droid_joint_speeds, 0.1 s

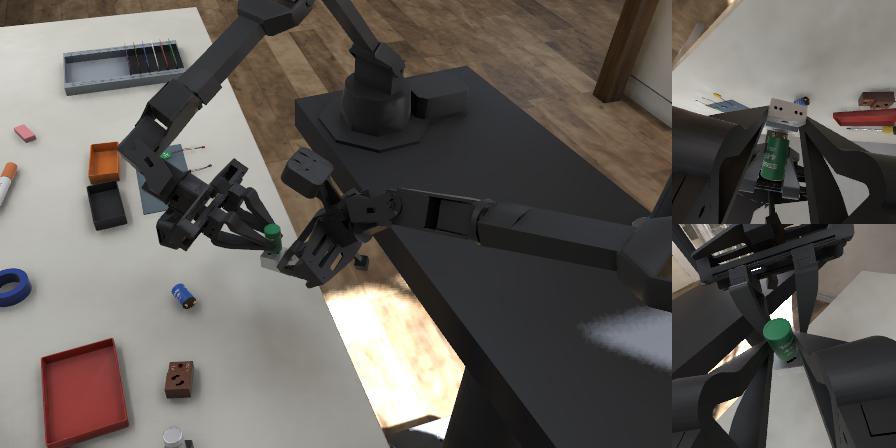R joints 24 41 76 57 96 56, 391 -133 125, -65 63 -43, 69 72 1, 20. L joints 66 41 70 -30 28 39, 372 -114 103, 49 -53 -69, 75 66 3, 29. Camera 559 423 669, -32 -67 -66, -91 41 3

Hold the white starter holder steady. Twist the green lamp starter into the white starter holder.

[-0.03, 0.00, 0.08, 0.03, -0.07, -0.04, 0.85, 0.00, 0.00, 0.00, 0.00, 0.00, 0.00, 0.71]
